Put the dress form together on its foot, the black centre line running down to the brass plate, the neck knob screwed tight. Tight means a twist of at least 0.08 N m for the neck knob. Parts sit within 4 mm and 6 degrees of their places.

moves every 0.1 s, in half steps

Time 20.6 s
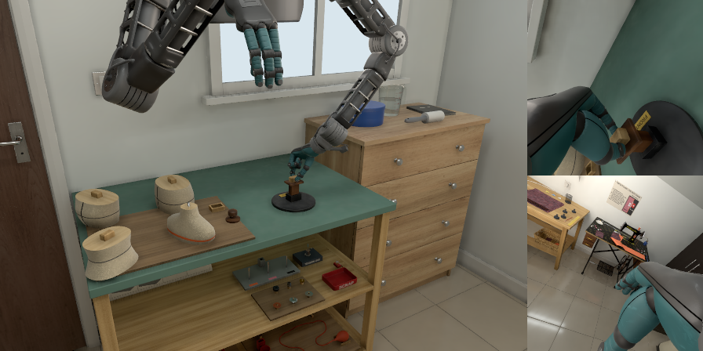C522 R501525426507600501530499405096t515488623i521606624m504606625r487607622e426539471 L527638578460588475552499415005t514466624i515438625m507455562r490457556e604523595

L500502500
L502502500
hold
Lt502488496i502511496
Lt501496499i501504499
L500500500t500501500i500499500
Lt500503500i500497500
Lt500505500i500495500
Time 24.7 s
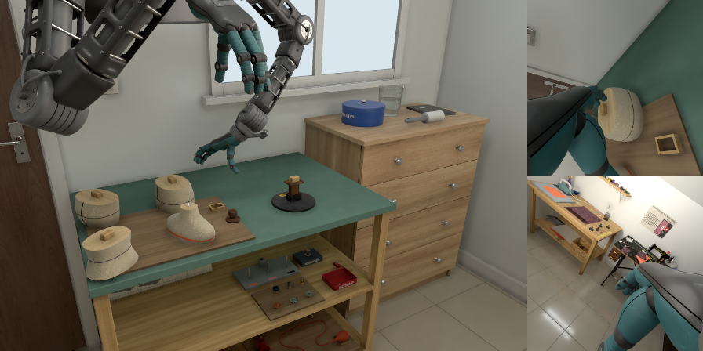C522 R490525409506600504565499424096t515488623i521606624m504606625r487607622e405539424 L455625561474588461582499442096t515536607i521370607m504370608r488369604e528515611

B474449550
B475455544
B478462538
B481470531
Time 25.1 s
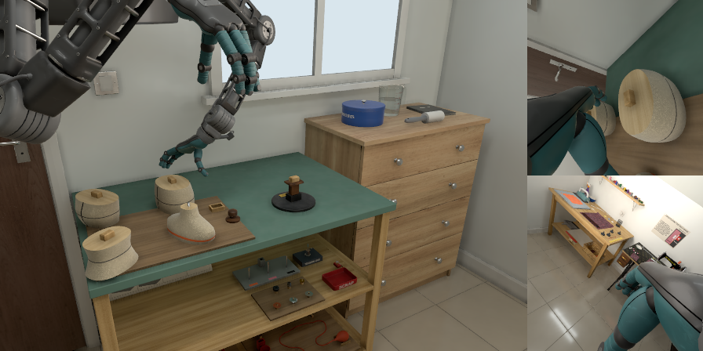C522 R485525408505600504574499433096t515488623i521606624m504606625r487607622e399539411 L431625553479588458589499453096t515536607i521370607m504370608r488369604e495515612

B485479524
B490487515
B496494507
hold
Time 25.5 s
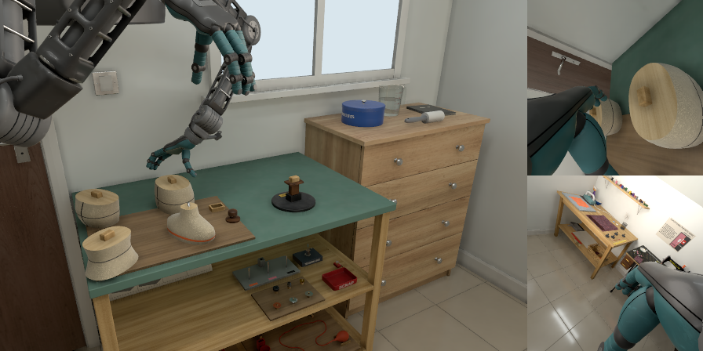C522 R484525408505600505577499436096t515488623i521606624m504606625r487607622e397539406 L424625551481588457590499457096t515536607i521370607m504370608r488369604e483515613

hold
hold
hold
L497500503505494497500t500497504i500506505m500504505r500504504
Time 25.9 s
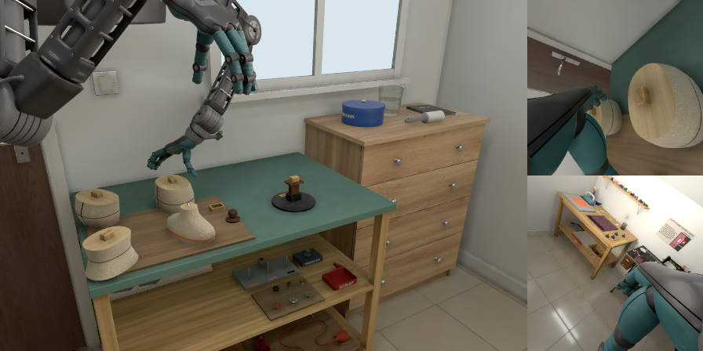C522 R484525408505600505576499436096t515488623i521606624m504606625r487607622e397539407 L424625552481589458590499457096t515536607i521370607m504370608r488370604e483515613

L496498507512486494500t500490508m500510509r500510509
L493496511518480494500t500494506i500506505m500507507
L493498513520476492500i500506504m500506504r500505504
L491498514522472493500t500499501i500505504m500503502r500502501
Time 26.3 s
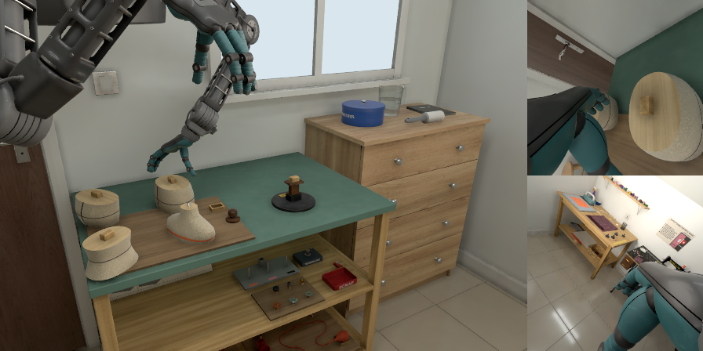C522 R484525408505600505576499436096t515488623i521606624m504606625r487607622e397539407 L423625555492594468596499472096t515529614i521378614m504378616r488379613e481515615

L490496516524472495500m500502501
L492498515524472495500t500498501
L495498513526472496500t500499500
L492498515525472498500t500497501i500503501m500502500
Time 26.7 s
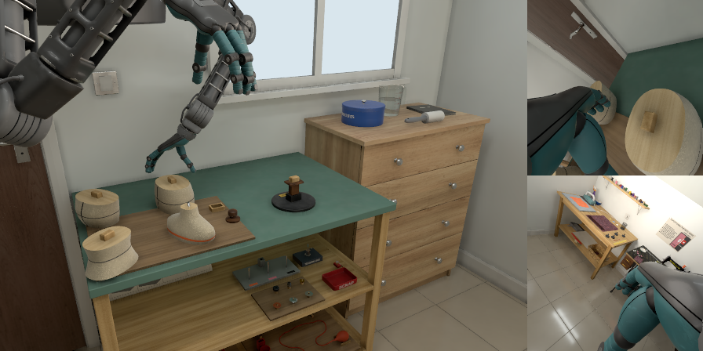C522 R484525408505600505576499436096t515488623i521606624m504606625r487607622e397539407 L422625558499599483600500491096t515527614i521380616m504380617r488379613e478514617

L495498513525472500500t500499501i500501500m501500500
L492498515524472502500i500499500m500499500
L495498513524472502500i500498499m500499500
L494500515524474504500i500499500
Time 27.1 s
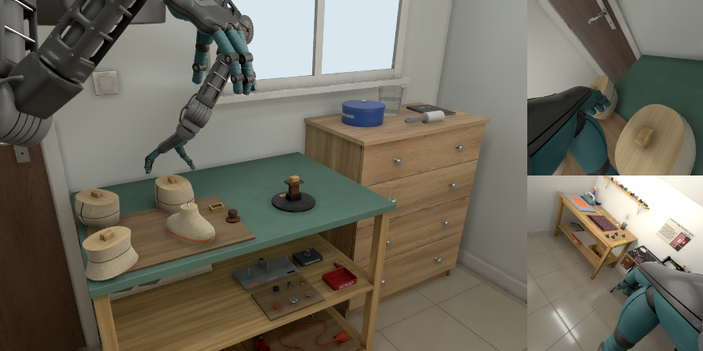C522 R484525408505600505576499436096t515488623i521606624m504606625r487607622e397539407 L421624562500600502599500512096t515526616i521380616m504380617r488379613e476515618

L496500516526474504500
L495500513525472506500
L495500513523472507500
L496500516523472507500
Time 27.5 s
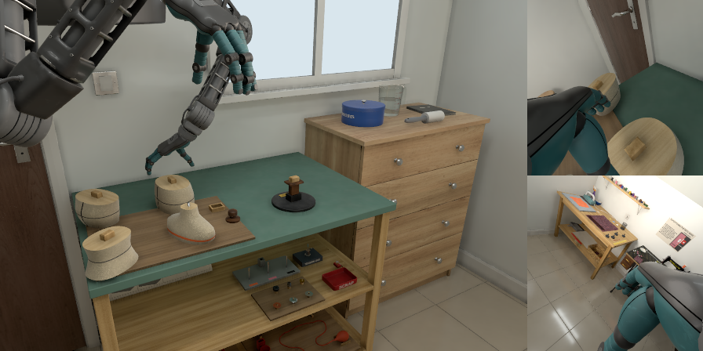C522 R484525408505600505576499436096t515488623i521606624m504606625r487607622e397539407 L419624566492597521594500535096t515526616i521380616m504380617r488379613e475515618

L498500516522472509500
L496500516522472511500
L499500514520474511500
L497500512516478510500e504498499
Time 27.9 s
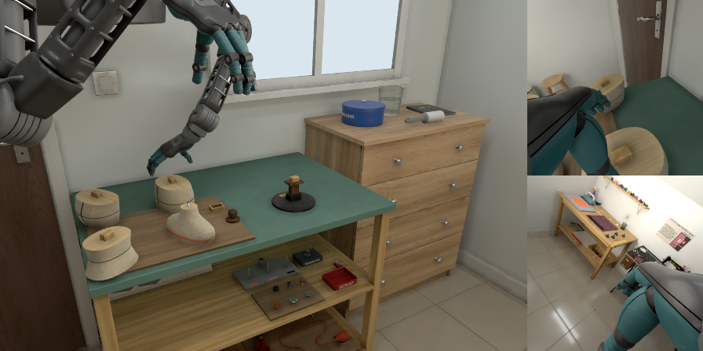C522 R484525408505600505576499436096t515488623i521606624m504606625r487607622e397539406 L418624570478592534585501553096t515526616i521380616m504380617r488379613e475515619

L500500510513484507500e507498497
L501500504507492504500
hold
hold
L500500500
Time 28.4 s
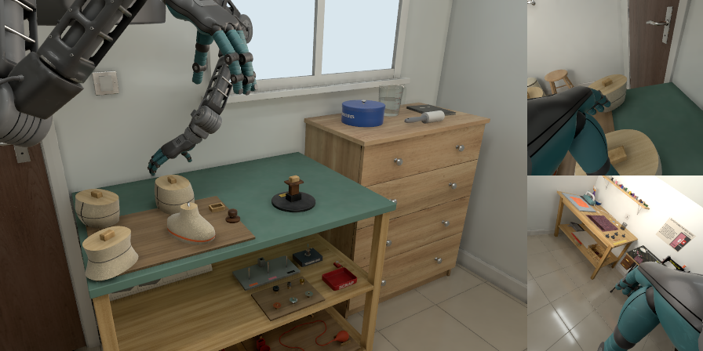C522 R484525408505600505576499436096t515488623i521606624m504606625r487607622e397539406 L418624571474589536581500558096t515526616i521380616m504380617r488379613e476514619

L500502500
L500510500
L500518500
L500526500500500502500
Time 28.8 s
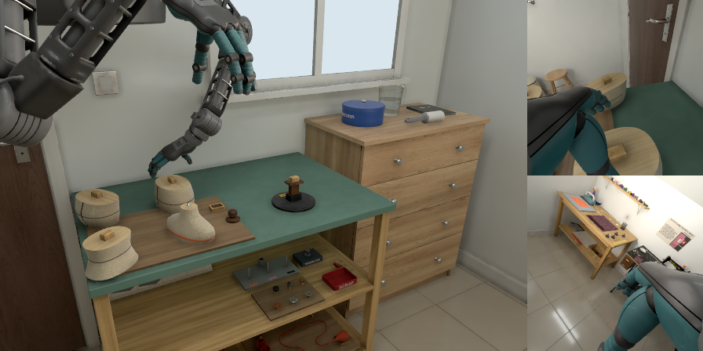C522 R484525408505600505576499436096t515488623i521606624m504606625r487607622e397539406 L418627571474589536582500558096t515526616i521380616m504380617r488379613e475516618

L500534500
L499542498
L498548500
L500548500
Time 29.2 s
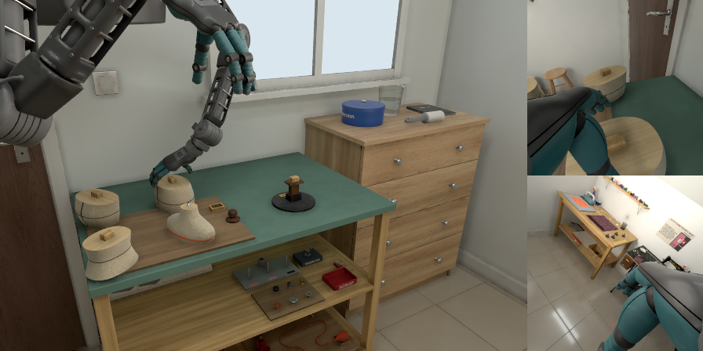C522 R484525408505600505576499436096t515488623i521606624m504606625r487607622e397539407 L417636570473589536581501558096t515526616i521380616m504380617r488379613e473521614

L502542500t500498501i500505503m500505503r500504503
L502532500t500496502i500502501m500501500r500505504
L500522500t500490504i500506503m500502501
Lt500499500i500502501m500502501
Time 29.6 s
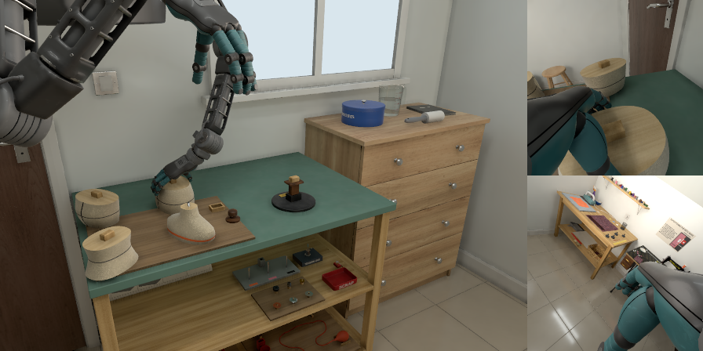C522 R484525408505600505576499436096t515488623i521606624m504606625r487607622e397539406 L418642571473589536581501558096t515522617i521384618m504382618r488383616e472526610

L500502500t500498501i500501500m500499500
Lt500492503i500506502m500503501r500504502
Lt500502499i500503502m500504503r500505503
Lt500499501i500501502m500504503r500505503
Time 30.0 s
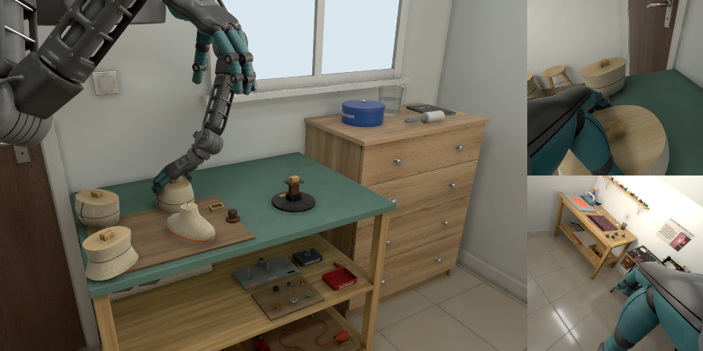C522 R484525408505600505576499436096t515488623i521606624m504606625r487607622e397539406 L418642571473589536581501558096t515517619i521389620m504385619r488387618e471526610

Lt500505498i500500501m500503503r499505503
Lt500503499i500503502m500504503r499505502
Li500505503m500505503r500506502
Li500504503m500506503r500501500
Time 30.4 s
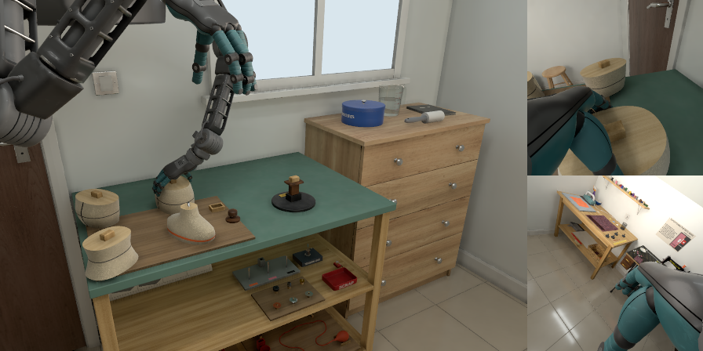C522 R484525408505600505576499436096t515488623i521606624m504606625r487607622e397539406 L417642570473589536581501558096t515522618i521390622m504390624r488392621e471526610

Li500500499m500506502r500499500
Lt500497501i500504501m500501500r500499500
Lt500482505i499512504m500504500r500502501
Lt500468507i499520505m500508501r500505501
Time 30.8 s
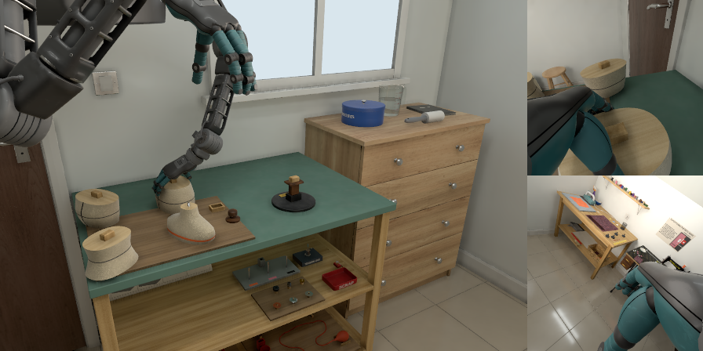C522 R484525408505600505576499436096t515488623i521606624m504606625r487607622e397539407 L417642570473589536581502558096t516520619i522391623m504393625r488391621e471526610

Lt500460506i499525505m500512501r500507502
Li498525505r500507502
hold
hold
L504496501t498462504r500504501
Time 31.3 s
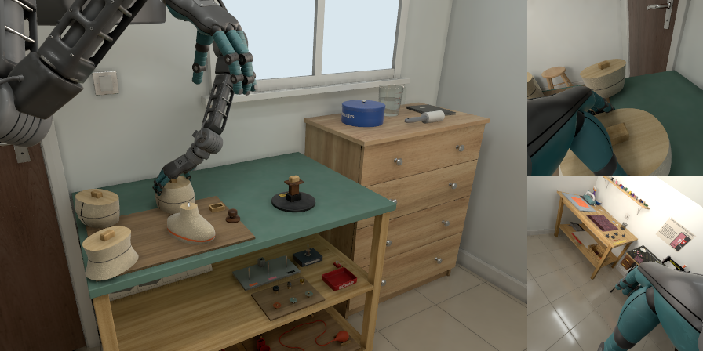C522 R484525408505600505576499436096t515488623i521606624m504606625r487607622e397539407 L417642570473589536582501558096t516518620i523393624m504395625r487395622e472526610

L504484501
L502470500
L500460500
L502456500
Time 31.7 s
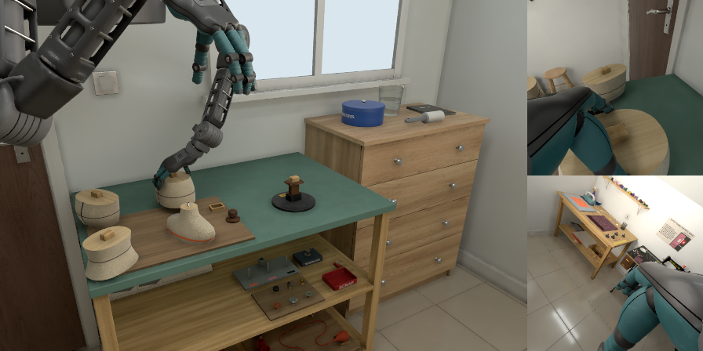C522 R484525408505600505576499436096t515488623i521606624m504606625r487607622e397539406 L418635571473589536582501558096t515517621i522393624m503394625r487394622e473522613

L508456500500504500500t499464504m502512501r502505501
L522462501500510500500
L541468501500518500500
L561474502502526500500
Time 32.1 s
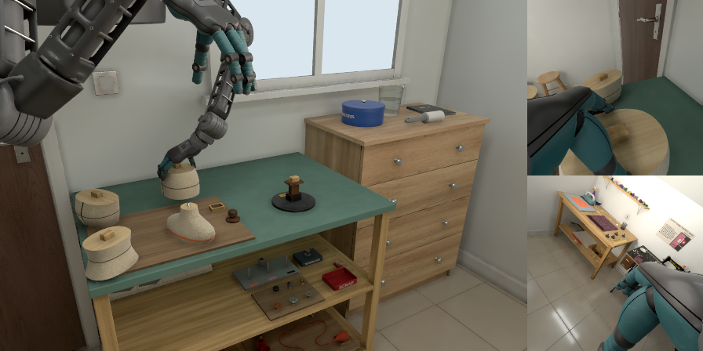C522 R484525408505600505576499436096t515488623i521606624m504606625r487607622e397539407 L423628571476589538586501552096t515517621i522393624m504394625r487394622e476517616

L576478501502534500500t498466503i497524505m502513501r501506501
L583482503502536500500
L583482503502536500500
L583480503502538500500t498467503m502514501r502508502e534492479
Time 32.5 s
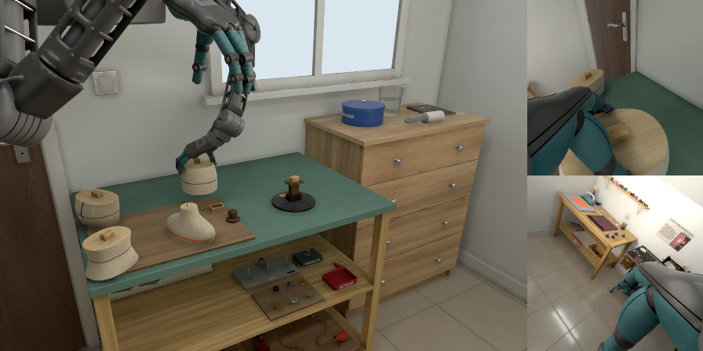C522 R484525408505600505576499436096t515488623i521606624m504606625r487607622e397539406 L443623572488589544597501524096t516516622i522392623m504393625r487394621e482516613

L583480503500538498500
L583482505502536499500
L581482505502536500500
L583482503502538500500
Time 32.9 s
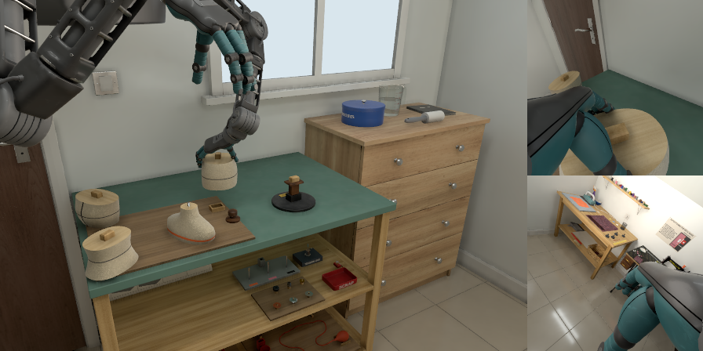C522 R484525408505600505576499436096t515488623i521606624m504606625r487607622e397539406 L462620573502589546600500495096t516516621i522393623m504393625r487394622e489514609

L583480505502538499500t497468503m502515501
L581480507502536499500
L581482507500536498500
L583482505500538498500
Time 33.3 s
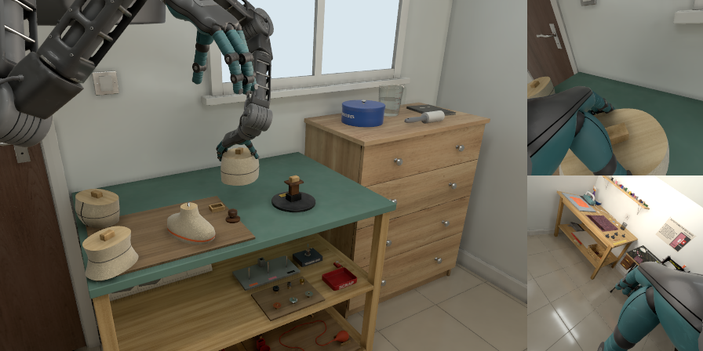C522 R484525408505600505576499436096t515488623i521606624m504606625r487607622e397539406 L480616575516589544595499468096t515516621i522393623m504393625r487394622e493512606

L583482505502538499500t497469503i496525505
L583486505502536499500
L583490507500536500500
L583492507500538500500
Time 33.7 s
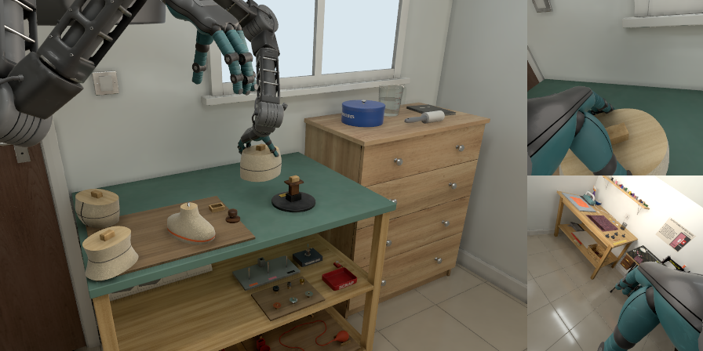C522 R484525408505600505576499436096t515488623i521606624m504606625r487607622e397539407 L499613576527588538582499442096t515516621i522393623m504393625r487394622e497510603

L583496507500538498500
L583498507500536498500t496470503e518488486
L583498507500536498500
L577500506500534498500
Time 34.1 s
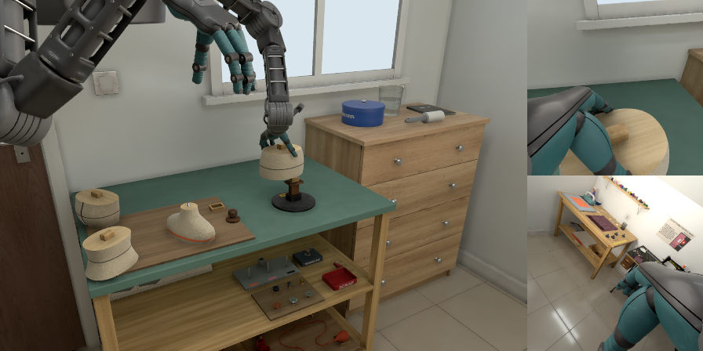C522 R484525408505600505576499436096t515488623i521606624m504606625r487607622e397538407 L518613577538588529562499422096t515516621i522393623m504393625r487394622e500507600

L565506505500528498500
L546510505500520498500
L528512503500512500500t496471503
L510508500500506500500
